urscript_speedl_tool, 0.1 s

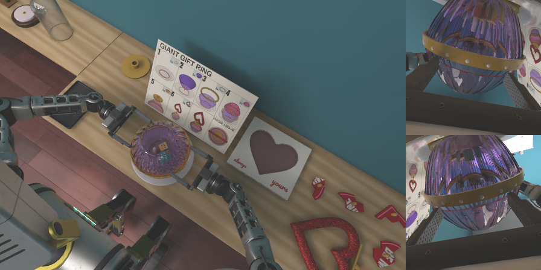R -17 826 208, -84 6 54, -54 0 -84, 110. L -188 823 319, 84 6 -55, 55 0 84, 110. Base. Camera 1741, 6 93 35, 100 -6 0

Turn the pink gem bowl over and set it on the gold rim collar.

speedl(in_tool([0.017, -0.001, -0.007, 0.00, 0.00, 0.00]), a=5) # right
rq_move(0) # right
speedl(in_tool([0.016, 0.000, -0.012, 0.00, 0.00, 0.00]), a=5) # left
rq_move(0) # left
set_base([0.000, 0.000, 0.00])
